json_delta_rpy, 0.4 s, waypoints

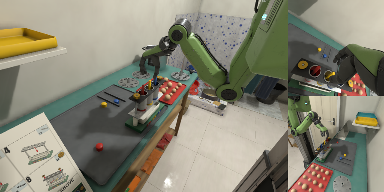R 422 -228 260, 0 -3 -100, 96 -28 0, 43, tips 14 17 125, 24 75 126, 7 75 126, -10 41 66. Base. Camera 207 356 545, 31 -78 -55, -91 -41 7

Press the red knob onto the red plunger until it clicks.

{"arm": {"position": {"x": -1.0, "y": 1.8, "z": 0.9}, "rotation": {"roll": 0.0, "pitch": -0.1, "yaw": 0.0}, "grip": 0.44, "thumb": {"thumb_x": 0.1, "thumb_y": 0.9, "thumb_z": 0.0}, "index": {"index_x": 0.0, "index_y": 0.1, "index_z": 0.0}, "middle": {"middle_x": 0.0, "middle_y": 0.1, "middle_z": 0.0}, "ring": {"ring_x": 0.0, "ring_y": 0.0, "ring_z": 0.1}}, "base": {"forward": -42.8, "left": -3.9, "turn_left": 11.0}}
